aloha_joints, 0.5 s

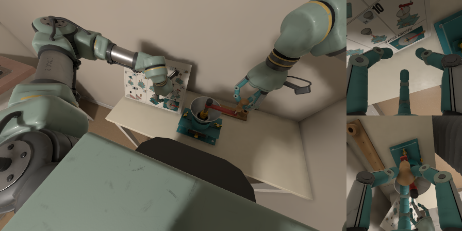R joints 95 32 -77 111 -124 128 83, 437 -119 306, -3 2 -100, -67 74 3, 24, tips 0 -18 146, 18 11 146, -18 11 146. L joints 98 48 -113 125 -139 83 -27, 472 217 159, 32 0 -95, 5 -100 1, 46, tips 0 31 147, 27 -16 147, -27 -15 146. Torso joints 479. Base. Camera 91 26 640, 49 20 -85, 37 -93 0
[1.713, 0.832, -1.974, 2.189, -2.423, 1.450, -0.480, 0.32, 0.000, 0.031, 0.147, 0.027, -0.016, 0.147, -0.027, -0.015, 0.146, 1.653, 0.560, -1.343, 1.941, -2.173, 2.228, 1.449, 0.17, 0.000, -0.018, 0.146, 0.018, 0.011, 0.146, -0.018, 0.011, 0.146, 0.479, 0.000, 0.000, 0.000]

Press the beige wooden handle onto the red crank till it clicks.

[1.713, 0.832, -1.974, 2.189, -2.423, 1.450, -0.480, 0.32, 0.000, 0.030, 0.146, 0.027, -0.016, 0.146, -0.027, -0.015, 0.146, 1.624, 0.564, -1.350, 1.953, -2.190, 2.207, 1.463, 0.06, 0.000, 0.004, 0.135, -0.011, -0.007, 0.126, 0.010, -0.005, 0.127, 0.479, 0.000, 0.000, 0.000]
